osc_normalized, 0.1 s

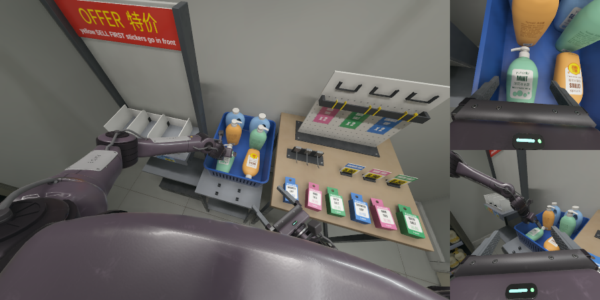R 294 -109 332, 70 69 -17, 70 -71 0, 110. L 576 99 132, 49 -11 -87, -8 -99 8, 110. Base. Camera 123 12 869, 54 10 -84, 19 -98 0

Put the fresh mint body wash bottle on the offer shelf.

[0.000, 0.000, 0.000, 0.000, 0.000, 0.000, -1.00, 0.010, -0.004, -0.037, 0.000, 0.000, 0.000, -1.00, 0.000, 0.000, 0.000]
